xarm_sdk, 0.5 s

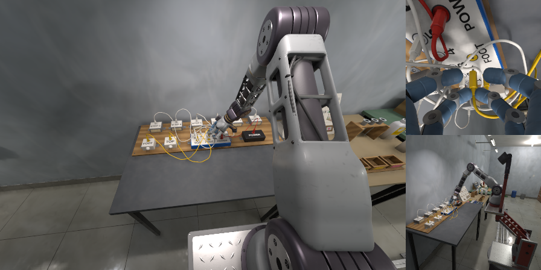R 830 66 107, 20 52 -83, -92 39 2, 22, tips 18 -19 131, 18 19 130, -18 9 145, -18 -9 146. Base. Head -6 45. Camera 231 182 692, 71 -7 -70, -10 -100 0
arm.set_servo_cartesian([829.7, 66.1, 107.0, 178.7, 33.7, -113.4])
arm.set_gripper_position(150)
arm.move_thumb(18.4, -19.1, 130.8)
arm.move_index(18.4, 19.2, 130.4)
arm.move_middle(-18.4, 8.5, 145.4)
arm.move_ring(-18.4, -9.1, 145.8)
base.move(0.0, 0.0, 0.0)
head.move(-5.7, 44.7)

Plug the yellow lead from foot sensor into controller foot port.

arm.set_servo_cartesian([828.0, 81.4, 141.3, 178.5, 37.2, -118.9])
arm.set_gripper_position(151)
arm.move_thumb(18.4, -19.3, 130.8)
arm.move_index(18.4, 19.6, 130.5)
arm.move_middle(-18.4, -5.5, 138.7)
arm.move_ring(-18.4, 4.5, 138.7)
head.move(-5.8, 44.7)
